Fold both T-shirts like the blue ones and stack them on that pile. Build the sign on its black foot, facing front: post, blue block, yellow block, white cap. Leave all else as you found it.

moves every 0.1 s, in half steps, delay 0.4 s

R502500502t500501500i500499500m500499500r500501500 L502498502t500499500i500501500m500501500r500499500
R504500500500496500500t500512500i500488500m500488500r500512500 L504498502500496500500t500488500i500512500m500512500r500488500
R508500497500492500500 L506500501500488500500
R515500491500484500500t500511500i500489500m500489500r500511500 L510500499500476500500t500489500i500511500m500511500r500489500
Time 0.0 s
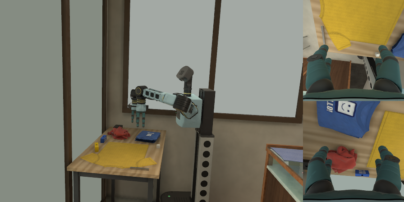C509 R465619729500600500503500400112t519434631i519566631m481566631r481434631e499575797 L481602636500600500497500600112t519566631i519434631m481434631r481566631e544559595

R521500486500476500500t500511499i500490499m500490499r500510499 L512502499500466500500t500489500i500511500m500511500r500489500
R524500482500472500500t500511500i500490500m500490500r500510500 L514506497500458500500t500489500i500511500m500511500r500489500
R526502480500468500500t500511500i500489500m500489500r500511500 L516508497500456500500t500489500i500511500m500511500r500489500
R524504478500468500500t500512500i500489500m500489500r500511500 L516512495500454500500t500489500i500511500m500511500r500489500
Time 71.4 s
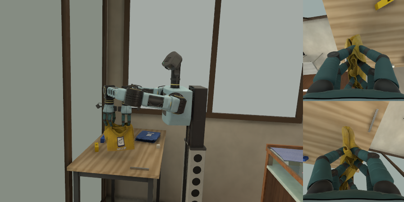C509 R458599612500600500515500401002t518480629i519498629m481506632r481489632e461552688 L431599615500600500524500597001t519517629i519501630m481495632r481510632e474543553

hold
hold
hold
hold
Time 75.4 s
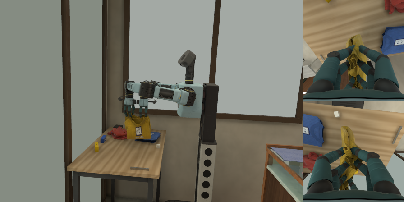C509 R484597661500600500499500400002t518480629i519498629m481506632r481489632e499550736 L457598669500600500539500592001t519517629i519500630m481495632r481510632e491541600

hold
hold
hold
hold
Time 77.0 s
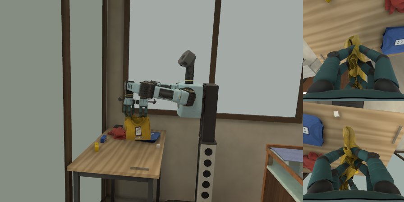C509 R484597661500600500499500400002t518480629i519498629m481506632r481489632e499550736 L457598669500600500539500592001t519517629i519500630m481495632r481510632e491541600

hold
hold
hold
hold
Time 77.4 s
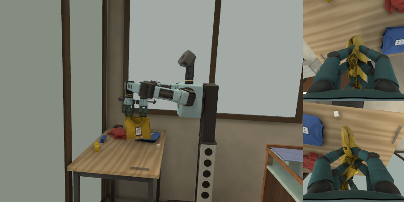C509 R484597661500600500499500400002t518480629i519498629m481506632r481489632e499550736 L457598669500600500539500592001t519517629i519500630m481495632r481510632e491541600

hold
hold
hold
hold
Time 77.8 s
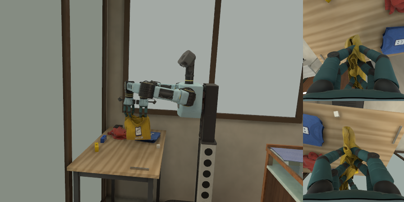C509 R484597661500600500499500400002t518480629i519498629m481506632r481489632e499550736 L457598669500600500539500592001t519517629i519500630m481495632r481510632e491541600

hold
hold
hold
hold
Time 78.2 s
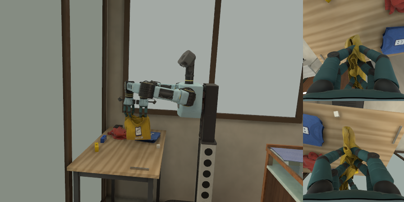C509 R484597661500600500499500400002t518480629i519498629m481506632r481489632e499550736 L457598669500600500539500592001t519517629i519500630m481495632r481510632e491541600

R505500508500496500500 L504498500500494500500
R507500515500492500500 L504500502500488500500
R510500525500484500500 L506500503500478500500
R511500531500480500500 L506500503500470500500
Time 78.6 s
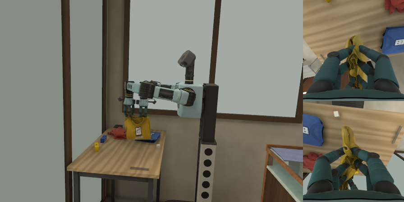C509 R484597661500600500499500400002t518480629i519498629m481506632r481489632e499550736 L457598669500600500539500592001t519517629i519500630m481495632r481510632e491541600

R511500537500476500500 L508500503500466500500
R511500539500476500500 L508498505500464500500
R511500539500474500500 L510498505500464500500
R511500539500474500500 L510498505500464500500
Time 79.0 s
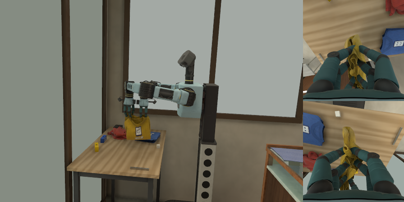C509 R485598663500600500504500400002t518480629i519498629m481506632r481489632e499551739 L458598669500600500532500595001t519517629i519501630m481495632r481510632e491541600

R509500541500474500500 L512500505500462500500
R509500541502474500500 L512500505500462500500
R507500541502474500500 L511500507500462500500
R507500541502474500500 L513500507500462500500
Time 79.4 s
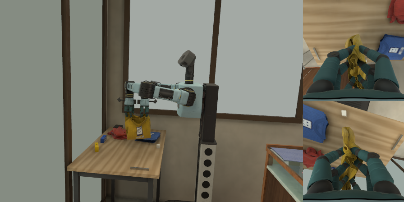C509 R486598669500600500517500401002t518480629i519498629m481506632r481489632e499552744 L458598669500600500514500599001t518517629i519501630m481495632r481510632e491541600

R507500541500474500500 L513500507500462500500
R507500541500474500500 L513500507500464500500
R505500541500474500500 L515498507500464500500
R505500541500474500500 L515498509500464500500
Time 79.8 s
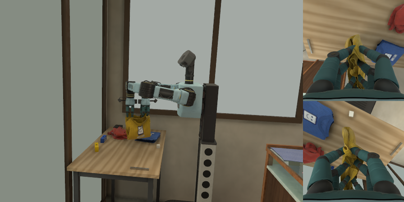C509 R487598675500600500530500405002t518480629i519498629m481506632r481489632e500552750 L460598670500600500494500600000t518517629i519501630m481495632r481510632e491541600

R503500540500474500500 L515498509500462500500
R503498540502474498500 L515500509500462500500
R501498540502474498500 L515500509502462500500
R500498542504474498500 L517500510502464498500
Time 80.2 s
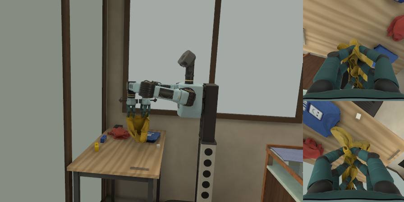C509 R487598681500600500543500410001t518480629i519498629m481506632r481490632e501553756 L461598671500600500475500597000t518517629i519501630m481495632r481510632e491540600

R500500542506472499500 L519498512504464498500
R498500542506472499500 L521498512504464496500
R496500542506472497500e512492525 L521498514506464497500e502492498
R494498542506472497500 L521500514506464497500e502492498
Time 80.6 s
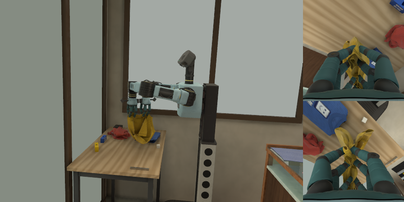C509 R487598687500600500555500417001t519480629i519498629m481506632r481490632e503553762 L463598672500600500456500590000t518517629i519501630m481495632r481510632e491540601

R494498544506472497500 L523500518506464497500e500496504
R494498544508472499500 L525498518506464497500
R492500543508472499500 L526498520506462497500
R492500543508472499500 L528498522506462497500
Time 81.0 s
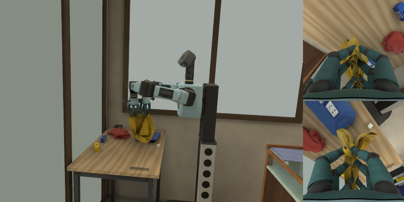C509 R486598694501600503567501426001t519480629i519498629m481506632r481490632e505553766 L466598674502600503439499579000t518517629i519501630m481495632r481510632e491539600

R492498543506474497500 L528498522506464497500
R492498543506472497500 L528498524506464497500
R492498542506472497500 L530500525506464497500
R492500542506472499500 L530500525506464497500
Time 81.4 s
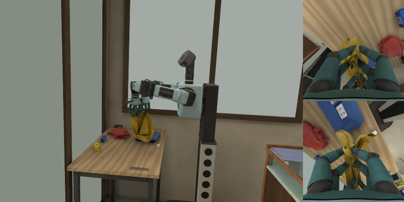C509 R485598700502600507577503437001t519480629i519498629m481506632r481490632e507552770 L470598677502600507425497566000t518517629i519501630m481495632r481510632e491539601

R493500540508472499500e512488519 L530500525506464497500
R495500538508472499500e513476517 L530498527506464497500
R497498536506472497500e514476519 L532498527504464496500
R497498534506472495500e513484517 L532498527504464494500
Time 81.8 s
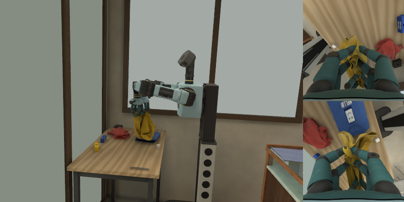C509 R483598707502599510586503449001t519480629i519498629m481506632r481490632e509552773 L474598681503599510414497550000t518517629i519501630m481495632r481510632e491539601

R497498534507472493500 L534500529505464492500
R497498532507472493500 L533500531507464491500
R497498532507472493500 L535500533507464491500
R497498530507472493500e509486511 L535500533507464491500
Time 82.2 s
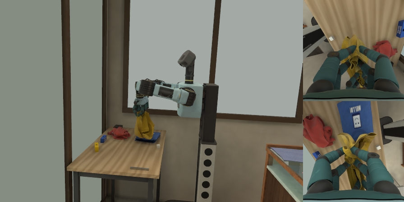C509 R482598713502599514592504462001t519480629i519498629m481506632r481490632e511549776 L478598686502599514405497532000t518517629i519501630m481495632r481510632e490538603

R497500530507472493500e509478509 L537498535507464491500i500531474
R497500530507472493500e509478509 L537498535505464490500
R500500528507472493500 L541500538505464490500
R500498528507472493500 L541498540507464491500
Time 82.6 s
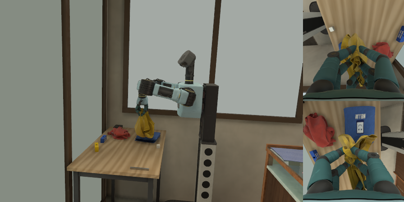C509 R481598718503598517597501476001t519480629i519498629m481506632r481490632e512548778 L483598691503598517401501514000t518517629i519501630m481495632r481509632e490538606

R500498528507472493500 L539500539507466491500
R500498526507472493500 L539498541507466491500
R500498526507472493500e507488507 L537498541507466491500
R500498524507470493500e508478505 L536498543507464491500
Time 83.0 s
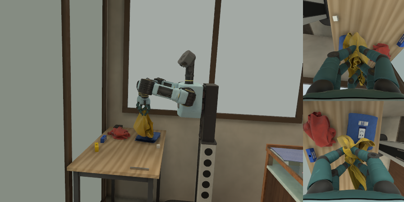C509 R480598723504598521600497491001t519480629i519498629m481506632r481490632e514546779 L488598697505598520400506495000t518517629i519501630m481496631r481508632e489537610

R502498524507470491500e508478505 L534500543507464489500
R502500522507472491500 L534500543505464488500
R502500522507472489500 L532500545505466486500
R502500520507472489500 L530500545505466486500
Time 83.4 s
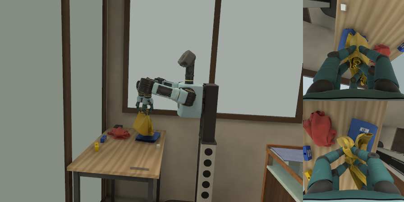C509 R480598727505597525600493506001t519480629i519498629m481506632r481490632e515544780 L494598703505597524403511477000t518517629i519501630m481496631r481508632e489536614

R502500520507472489500e504488502 L530500547507466485500m500536472
R504500520507472489500e504482500 L530500549507466485500
R506502521507472489500e504478498 L530500549507466487500
R506502519507472487500 L532502551507468487500e505498539
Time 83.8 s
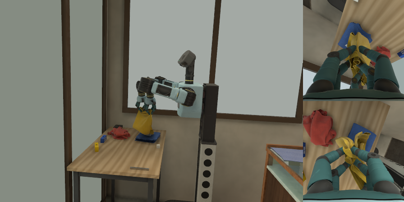C509 R480598731506596529597487521001t519480629i519498629m481506632r481490632e516543781 L498598711506596528410518459000t518517629i519501630m481496631r481507632e489536620

R507502517507472487500 L530502553507468487500e506496543
R507502517505472486500 L528502553507468485500
R507502515505472488500 L526502550507468487500
R507502513505474490500e502494500 L524502548505470486500
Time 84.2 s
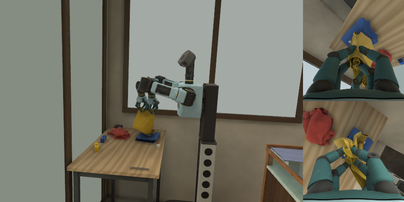C509 R480599735508594533592481534001t519481629i519498629m481506632r481490632e517540781 L503599718508594532421526445000t518517629i519501630m481496631r481507632e489536626

R507502511505480492500e502488498 L521502540505476490500
R505500506504484494500e502482496 L517500532505480492500
R506500503
hold
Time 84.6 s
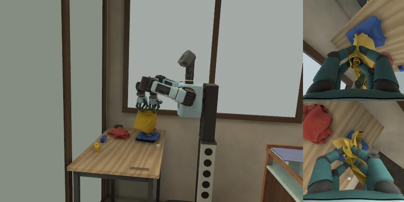C509 R481599738509593537584473547001t519481629i519498629m481506632r481490632e517540781 L506599727509593537434533433000t518517629i519501630m481496631r481507632e490535633

hold
hold
hold
hold
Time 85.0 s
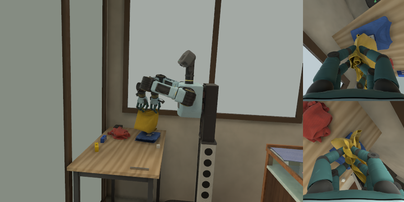C509 R482599739509591539579470553001t519481629i519498629m481506632r481490632e517537781 L508599732509592539442537427000t518517629i519501630m481496631r481507632e491536636

hold
hold
hold
hold
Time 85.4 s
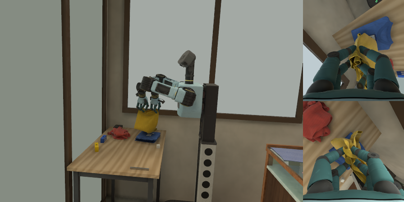C509 R482600739509591540579469553001t519481629i519498629m481506632r481490632e517537781 L509599732509591540443537427000t518517629i519501630m481496631r481507632e491536636

hold
hold
hold
hold
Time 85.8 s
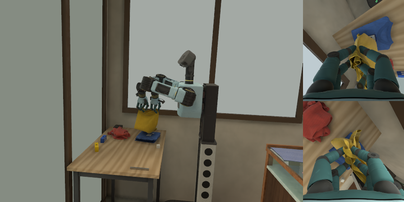C509 R482599739509591540579469553001t519481629i519498629m481506632r481490632e517537781 L509599732509591540443537427000t518517629i519501630m481496631r481507632e491536636

hold
hold
hold
hold
hold
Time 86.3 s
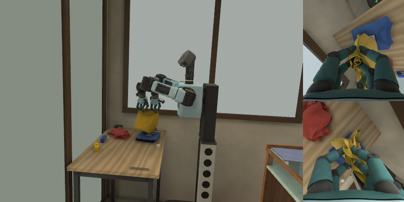C509 R482599739509591540579469553001t519481629i519498629m481506632r481490632e517537781 L509599732509591540443537427000t518517629i519501630m481496631r481507632e491536636

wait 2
Re500488496
Re503464488
Re506438478
Re509420467
R500498498500500500500e512410457
Re514410449
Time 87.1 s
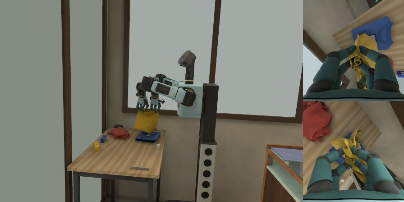C509 R482600739509591540579469553001t519481629i519498629m481506632r481490632e517536781 L509599732509591540443537427000t518517629i519501630m481496631r481507632e491536636

Re512428457
hold
hold
hold
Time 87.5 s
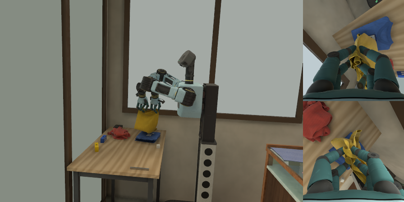C509 R482600739509591540578469554001t519481629i519498629m481506632r481490632e519523775 L509599732509591540443537427000t518517629i519501630m481496631r481507632e491536636

hold
R502498498
hold
hold
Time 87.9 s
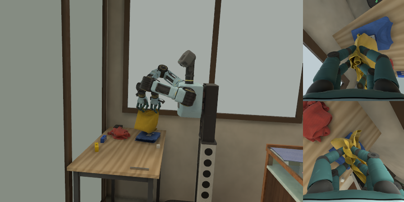C509 R482600739509591540579469553001t519481629i519498629m481506632r481490632e520517772 L509599732509591540443537427000t518517629i519501630m481496631r481507632e491536636

R505498506502500500500 L507500507
R511498515e507510517 L511500517502500498500
R518500530504502500500e513520533 L517500532
R523502540504504500500e518530546 L522500542504500498500
R528504549506504501500e522536552 L526502548506500499500
R528504551506504501500e523540554 L528504551
R528504551508504501500e526538550 L528506551506500499500
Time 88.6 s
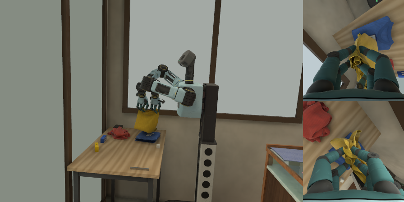C509 R482599741509591540579469553001t519481629i519498629m481506632r481490632e521518774 L509600734509591540443538427000t518517629i519501630m481496631r481507632e492536638

R528506551508504501500e526534544 L528508551508500499500
R528510551508504501500 L526510550508500499500
R528512549508504501500 L526512550508500499500
R526514548510504501500 L528514549508500499500
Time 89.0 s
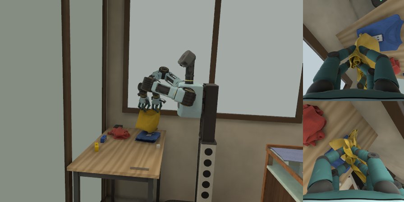C509 R486600748510590542580468551001t519481629i519498629m481506632r481490632e525524782 L513600741510590542443540428000t518517629i519501630m481496631r481508632e494537645

R526518546510504501500 L526518546508500499500
R523524540508504499500 L525524540508500499500
R519528534508502499500e512532521 L519528532508498499500
R514526523e507532517 L514528523
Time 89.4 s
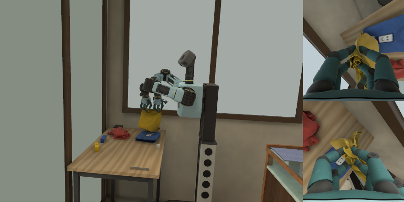C509 R490602756510589545581466548001t519481629i519498629m481506632r481490632e530528788 L516602750511589545443543430000t518517629i519501630m481497631r481508632e496540652

R511522517506500499500 L511524517506500499500
R507514509
L506508503
hold
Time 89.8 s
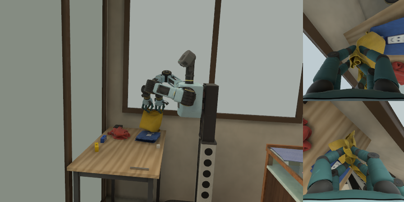C509 R493605763512587549582464545001t519481629i519498629m481506632r481490631e532531792 L519606756512587548444546431000t518517629i519501630m481497631r481508632e498543656

hold
hold
hold
L502498498
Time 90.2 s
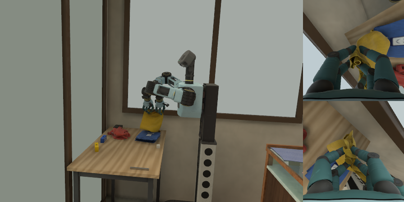C509 R494608765512586550582463544001t519481629i519498629m481506632r481490631e532533792 L520608758512586550444548432000t518517629i519501630m481497631r481508632e499545657

R500498496 L502496496
hold
hold
hold
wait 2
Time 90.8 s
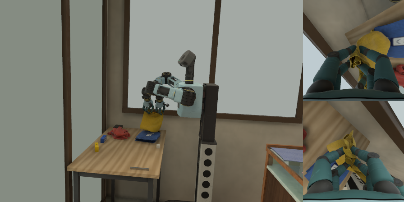C509 R494608765512586550582463544001t519481629i519498629m481506632r481490631e532533792 L520608758512586550444548432000t518517629i519501630m481497631r481508632e499544657

R504500504504500500500 L506498504504500500500
R507500513506500501500 L509500513506500499500
R510502521512502499500 L512502523512500497500
R512502527516504499500 L514504527516500497500
R512504527520504500500 L512504525520498496500
R508508519520504500500 L508506519520498496500
R505514508520502498500 L505512508518500496500
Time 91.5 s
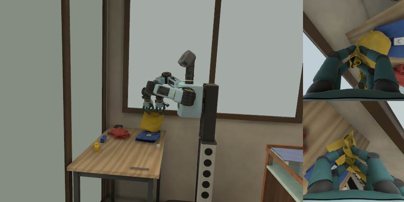C509 R494608766512585552582462544001t519481629i519498629m481506632r481490631e533533793 L521608759512585552444549433000t518517629i519501630m481497631r481508632e499545658

R502520498516500497500 L504520498514500497500
R497528488t500522491 L501530486
R496534480504498498500 L498534478
R492534473498496498500 L494536471500500500500
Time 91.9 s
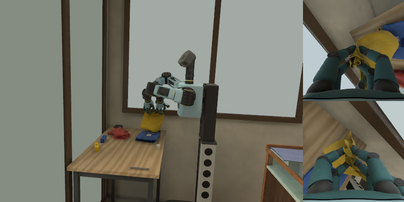C509 R496609770514579559582458538001t519481629i519498629m481506632r481490631e531534792 L522609764514579560446556438000t518517629i519501630m481497631r481508632e499547658

R491532467494496497500 L491532467498500500500
R489530463492494497500 L489530461494498499500
R487528459492494497500 L487526459494498499500
R486526457492494497500 L488526457492498501500
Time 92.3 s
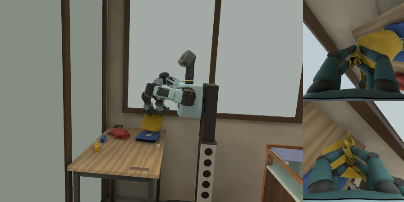C509 R495613769515576564581454536001t519481629i519498629m481506632r481490631e525535788 L522613763514576563446560441000t518517629i519501630m481497631r481508632e497549656

R484522456492494497500e470506473 L486524457
R484522456492494499500e472506474 L486524457492500501500
R485524459492494499500e474508476 L486524457492500501500
R485524459490494499500e478512480 L488524457492498501500
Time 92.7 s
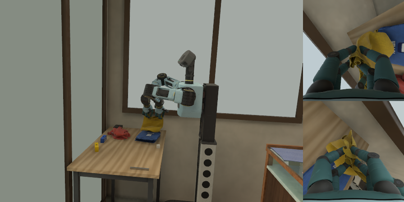C509 R493618764514578561579454540001t519481629i519498629m481506632r481490631e521537785 L520618757514577562447558439000t518517629i519501630m481497631r481508632e495550652

R485524459490494499500e476512476 L487524459492498501500
R486524457490494499500 L487524459492498501500
R486524457490494499500 L486524457490500501500
R486522457490494499500 L486522457492500501500
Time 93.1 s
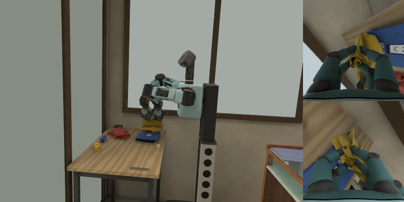C509 R491622757513580559578455544001t519481629i519498629m481506632r481490631e516538780 L517622751513580558447556436000t518517629i519501630m481497631r481508632e493549649

R486522457490494499500 L486522457492500501500
R485522459490494499500 L486524457492498501500
R485524459490494497500 L488524457490498501500
R487526459490494499500 L488524457490498501500
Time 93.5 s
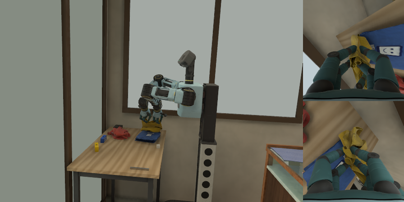C509 R488626751512583555576456549001t519481629i519498629m481506632r481490631e513540777 L515626744512583555447552434000t518517629i519501630m481497631r481507632e492549646

R487526459490492499500 L487526459490498501500
R487526459490492499500 L487528459490498501500
R487526459488492499500 L489528459490498501500
R489528459486492501500 L489528459488498503500
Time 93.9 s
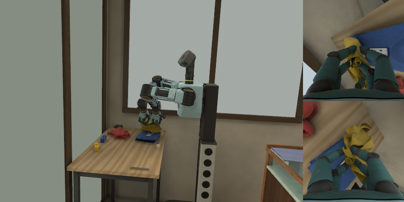C509 R486630745512585551574458553001t519481629i519498629m481506632r481490632e510543773 L513630738512585551447549431000t518517629i519501630m481497631r481507632e491549642

R489528459486492501500 L489528459488498503500
R489528461486492501500 L489528461488498503500e499494494
R489528461488492501500 L491528461488498503500
R489530461488492501500 L491530461488498501500
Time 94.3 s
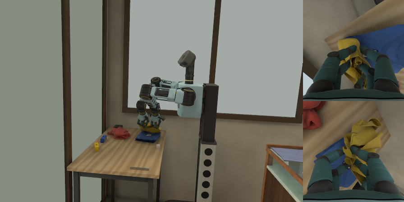C509 R484634738511588547571460558001t519481629i519498629m481506632r481490632e508546770 L510634732511588547447545428000t518517629i519501630m481497631r481507632e490550640

R491530461488492501500 L491530461488498501500
R491530465488492499500 L491530463488498501500
R493526467488492499500 L493528467488498503500
R494522473490494499500 L494522473
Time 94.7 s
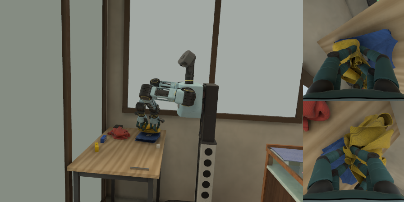C509 R482639732509591541569465564001t519481629i519498629m481506632r481490632e506549768 L509639726509591541447540425000t518517629i519501630m481497631r481507632e490549639

R496516480492496501500 L498518480492498501500
R499510486 L499510486
hold
hold
